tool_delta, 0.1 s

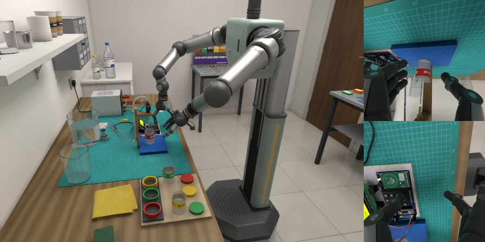R -111 659 1396, 0 100 0, 99 0 16, 80, tips 0 -50 145, 23 102 129, 0 48 147, -23 103 129. L -77 615 1178, -71 70 6, -8 1 -100, 69, tips 0 44 145, 23 -42 146, 0 -43 147, -23 -43 146. Base. Camera 710, 0 42 91, 100 -1 0

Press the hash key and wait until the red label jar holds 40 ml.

R509493476500500500501t500500500i500500500m500500500r500501500 L500500500500500500501t500500500i500500500m500500500r500500500 B500500500
